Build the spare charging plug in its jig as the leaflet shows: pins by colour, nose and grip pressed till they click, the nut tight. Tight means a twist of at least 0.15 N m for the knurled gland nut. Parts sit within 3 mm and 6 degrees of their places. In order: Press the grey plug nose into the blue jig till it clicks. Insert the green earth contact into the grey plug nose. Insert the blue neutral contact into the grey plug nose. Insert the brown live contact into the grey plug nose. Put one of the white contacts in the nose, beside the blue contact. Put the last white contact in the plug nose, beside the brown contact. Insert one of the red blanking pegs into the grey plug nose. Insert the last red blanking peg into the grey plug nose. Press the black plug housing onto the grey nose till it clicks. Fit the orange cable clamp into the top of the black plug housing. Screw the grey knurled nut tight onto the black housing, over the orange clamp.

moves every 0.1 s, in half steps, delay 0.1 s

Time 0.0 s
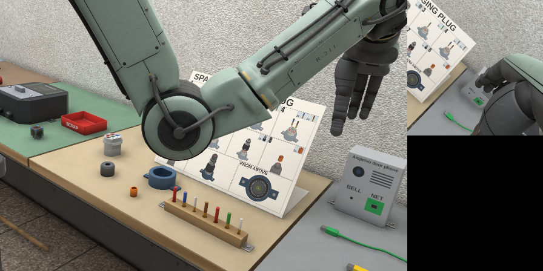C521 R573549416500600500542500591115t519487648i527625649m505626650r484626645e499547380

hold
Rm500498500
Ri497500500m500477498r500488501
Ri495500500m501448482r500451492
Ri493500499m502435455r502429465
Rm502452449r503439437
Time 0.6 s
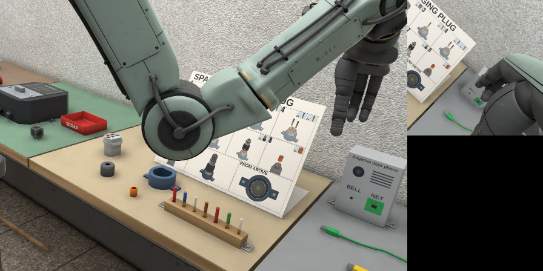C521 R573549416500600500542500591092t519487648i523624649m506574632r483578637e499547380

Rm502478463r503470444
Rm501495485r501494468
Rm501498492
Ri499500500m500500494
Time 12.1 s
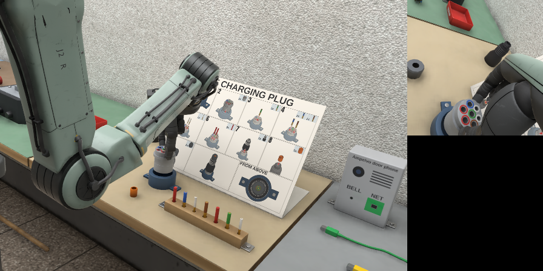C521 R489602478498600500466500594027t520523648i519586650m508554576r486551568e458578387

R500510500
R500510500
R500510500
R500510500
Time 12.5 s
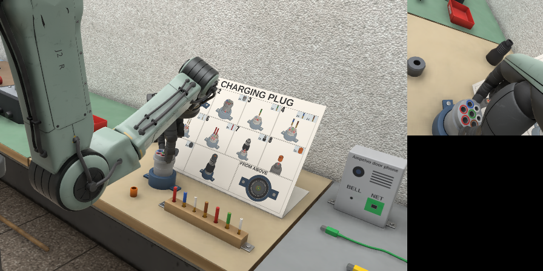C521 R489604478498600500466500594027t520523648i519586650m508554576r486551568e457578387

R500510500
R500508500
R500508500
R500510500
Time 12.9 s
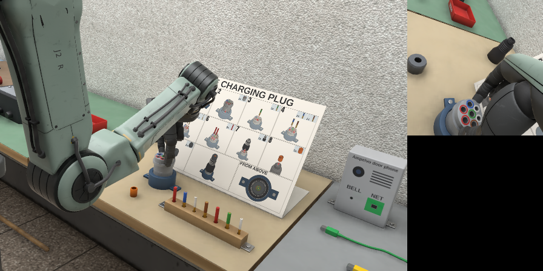C521 R489606478498600500466500594027t520523648i519586650m508554576r486551568e457578386

R500510500t504543485r500501500
R500510500
R500510500
R500510500
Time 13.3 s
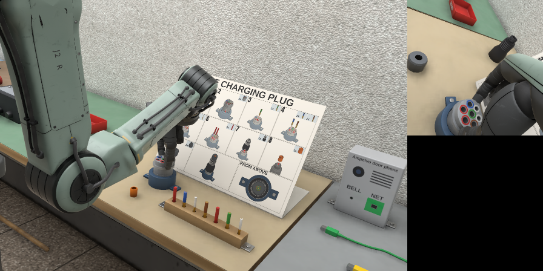C521 R489609478498600500466500594027t519523648i519586650m508554576r486552568e457578386

R500510500
R499512498
R499516498
R500520500
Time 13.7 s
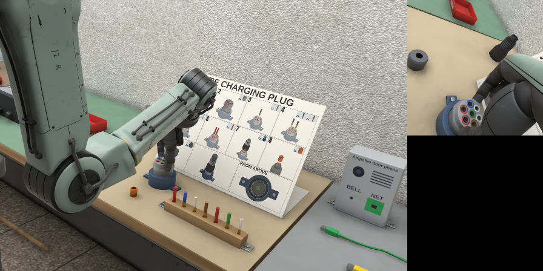C521 R489610478498600500466499594027t519524648i519586650m508554576r486552568e456578385

R500524500
R499528498
R500530500
R500534500
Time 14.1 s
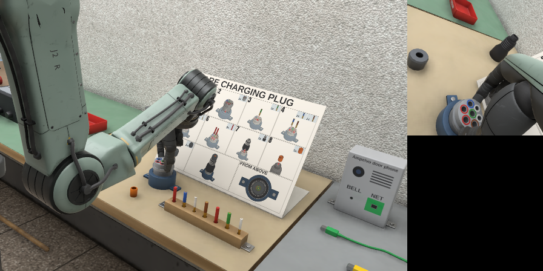C521 R489610478499600501466499594027t519523648i520586649m508554576r486552568e456578385

R500538500
R502502504500500500500
hold
hold
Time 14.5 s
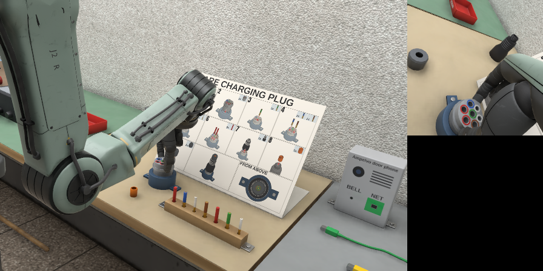C521 R489610478499600501466499594028t520521648i520584649m508554576r486552568e456578385

Ri507460485
hold
hold
R501500502
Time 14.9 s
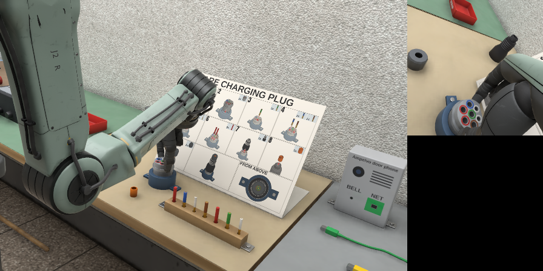C521 R490610478499600501466498594028t520521648i521584650m508554576r486552568e456578385

hold
hold
hold
R500500500500500500500
hold
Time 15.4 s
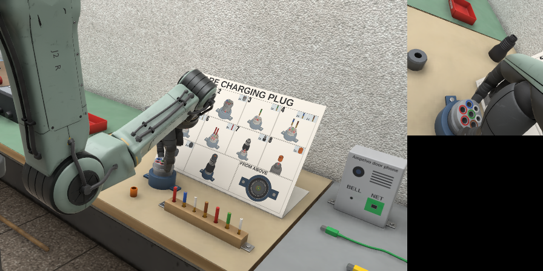C521 R490610478498600501467498594028t520522648i521584650m508554576r486552568e456578385

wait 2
Rt503539489i505464487
R501502502t501517497i501484496
R501506502t500499500i499500500
R498506501497498499500i498501500
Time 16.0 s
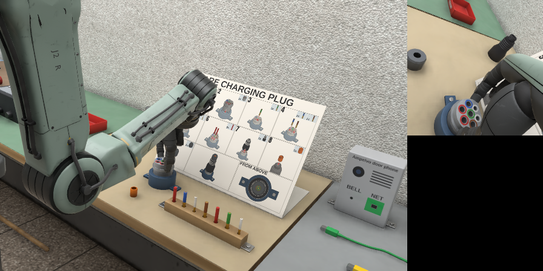C521 R490610479498600502467498594030t521520648i522585650m508554576r486552568e456578385

Rt499500500
Rt499500500i500501500
Rt499499500i500502500
Rt499496500i500506500m500499503r500499502
Ri499509500m500499507r500498506
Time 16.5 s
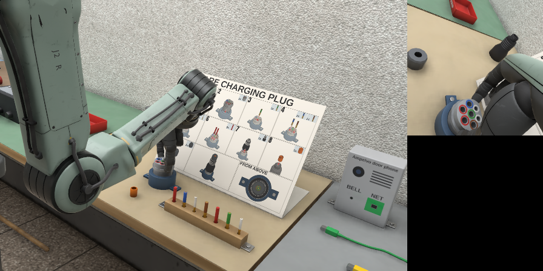C521 R490610479499600500466499594033t520518648i521587650m508554576r486552568e456578385

Rt499498500m500498509r500499506
Rt500501500i499503500m500499508r500499507
Rt500502500i499500500m500500506r500499506
R500498500t500502500m500501504r500498505
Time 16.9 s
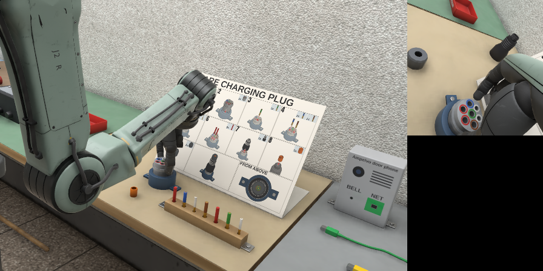C521 R490611479499600500466499594038t520516648i520595650m508552586r486550575e456578385

R501482497t500502500r500499503
R505464496
R519460475500508500500m500500501r500500501
R537468448500516500500
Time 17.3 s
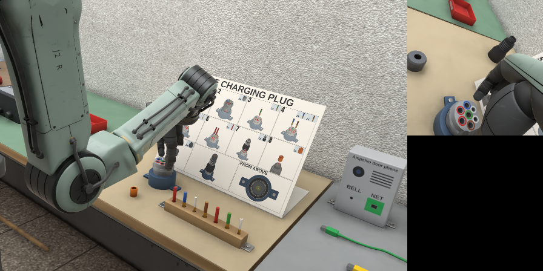C521 R491605478499600501467499594037t520518648i520595650m508553589r486548579e457578385

R551480428500520500500
R560490419498522501500
R566496416497524499500
R568498415497524499500
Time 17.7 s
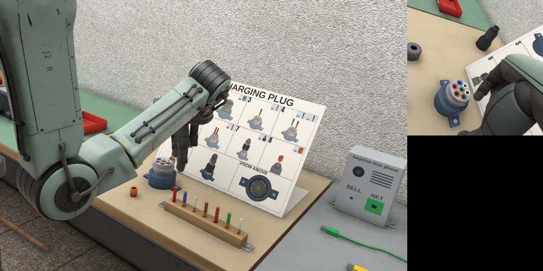C521 R502601462499600501482499598036t520518648i520595650m508552590r486548580e454579379

R568498415497524499500
R568498415497524499500
R566498416497524499500
R566498416497524499500
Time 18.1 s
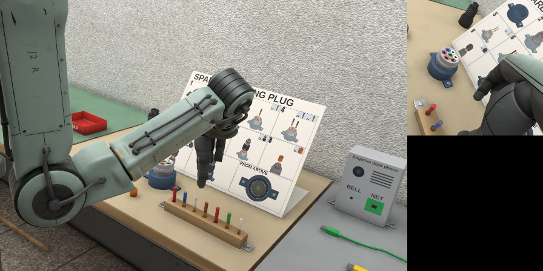C521 R517601443499600501501499600036t520518648i520595650m508552590r486548580e452579377

R561498421495522498500
R551500428495520498500
R537512448497514499500
R522524472
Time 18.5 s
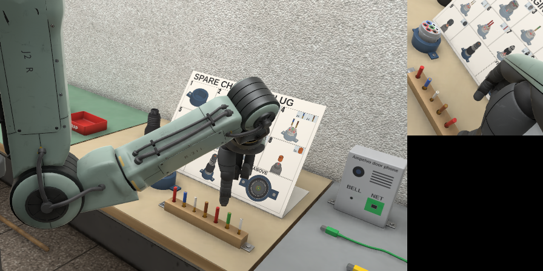C521 R529601427499600500517500599036t520518648i520594650m508552590r486548580e454579376

R508520489
hold
hold
R500500500
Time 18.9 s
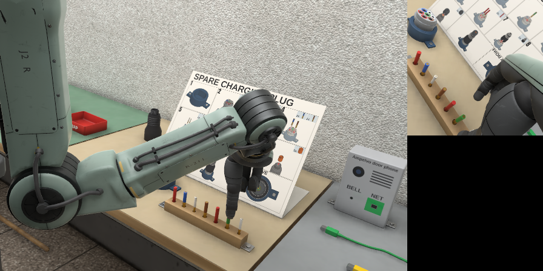C521 R531604424499600500518500598036t520518648i520594650m508552590r486548580e453579376

Ri500499500
R500512500t500504500i500495500
R498526501t500507500i500492500
R496528502501500497500t500510500i500490500
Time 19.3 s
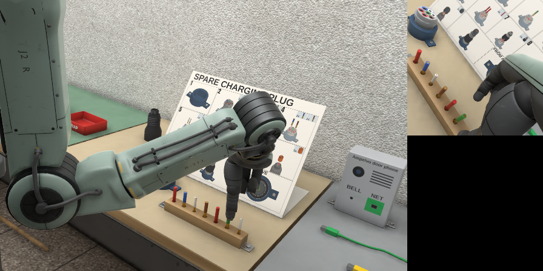C521 R531607424499600500518501598031t520521648i520590650m508552590r486548580e452579376

R498522501t500510500i501489500
R500518500t500509500i501489500
R500514500t500509500i501490500
R500508500t499509500i500495500
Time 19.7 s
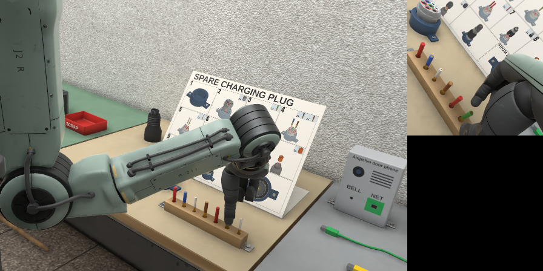C521 R531611424500600500518500598014t520532649i521578650m508552590r486548580e450579375

R500504500t500500499i500497500
Rt501512497i502485496m500500498r500500498
R500500500t500500501i500498500m500500501r501500500
Rt500501501m500500501
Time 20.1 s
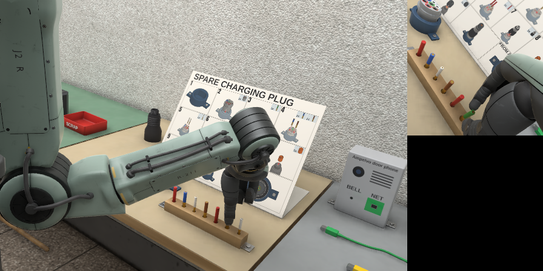C521 R531611424501600500518500598000t520541647i522567648m508552589r487548579e450579375

Rt500498501i500503501m500500501r500500501
Ri500503500
Rt500501500i500502500
hold
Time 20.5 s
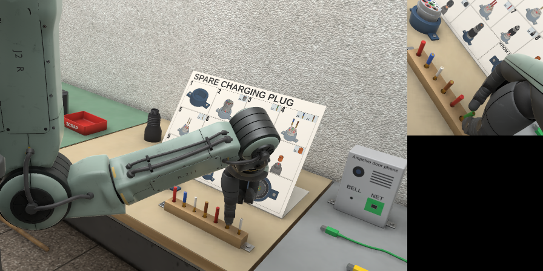C521 R531611424501600500518500598005t520539648i521573650m508552590r487548580e450579375

hold
hold
hold
hold
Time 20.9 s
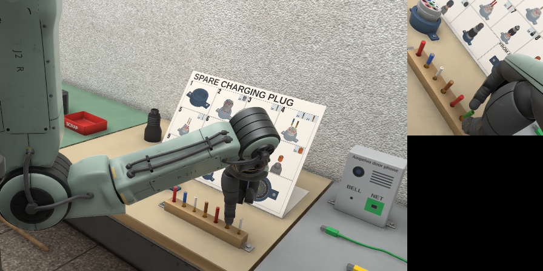C521 R531611424501600500518500598005t520539649i521574650m508552590r487548580e450579375

Rt500503500i500498500
Rt500505500i500497500
Ri500496500
Rt499504500i500496500
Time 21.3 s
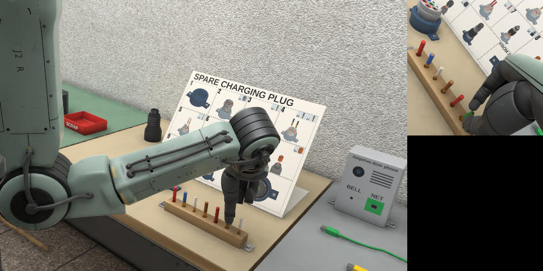C521 R531611424501600500518500598000t520543649i521571650m508552590r487548580e450579375

Rt499504500i500496500
Rt500504500i501496500
Rt500501500i500499500
Rt501504498i501495498m500500498r500500499
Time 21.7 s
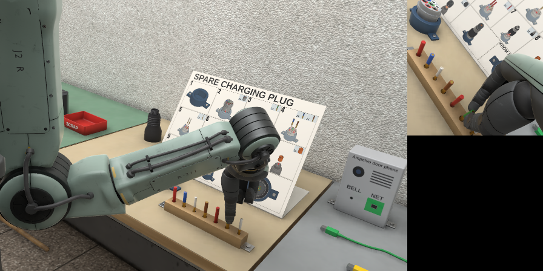C521 R531611424501600500518500598000t519545649i522569651m508552590r487548580e450579375

Rt501508497i501492497m500499496r500500496
Rt501509497i501491497
R500492500t501510497m500500496r500500496
R500474500m500500496r500500497
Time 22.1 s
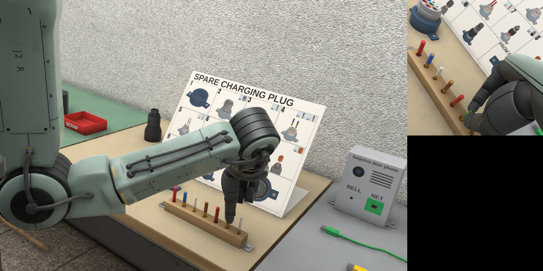C521 R531611424501600500518500598000t520545648i522568650m508552586r487548576e450579375

R499452503m500500496r500500497
R496432506t501509497m500500496r500501497
R486426518i501491497m500500496r500501497
R468434543
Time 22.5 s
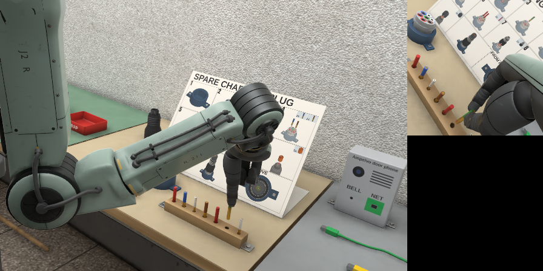C521 R529597426501600500518500598000t519546648i522568650m508552581r487549572e454579376

R451452564m500500496r500501497
R441474576
R436488583
R437494585m500502498r500501498
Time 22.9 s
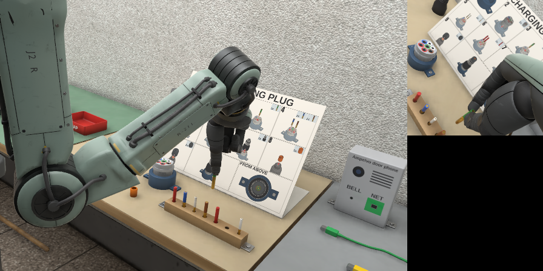C521 R517590442501600499518501598000t519546648i522568650m508552577r487550569e453579377

R437494585
R437494585
R437494585
R437494585
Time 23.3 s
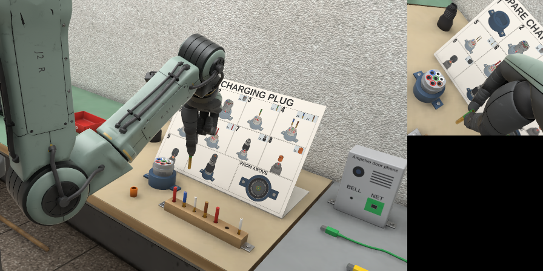C521 R503589461501600499518501598000t519546648i522568650m508554576r486551567e453579379

R440494581
R445496574502498504500
R458506559
R475522535503500501500
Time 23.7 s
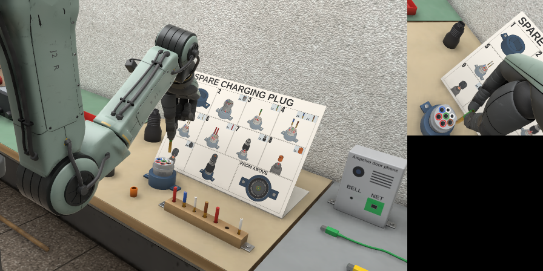C521 R491588477500600499517501598000t519546648i522568650m508554575r486551567e455578385

R489524514
R497514504
R500504500
hold
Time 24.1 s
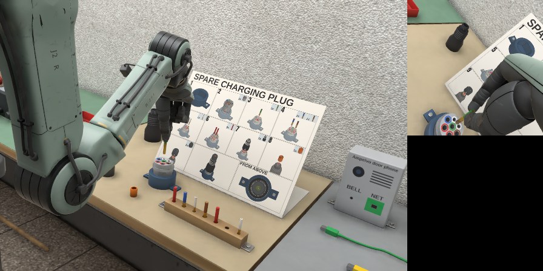C521 R490592479500600500517500598000t519546648i522568650m508554575r486551567e453578384

hold
R502502499
R502506495
R502508495
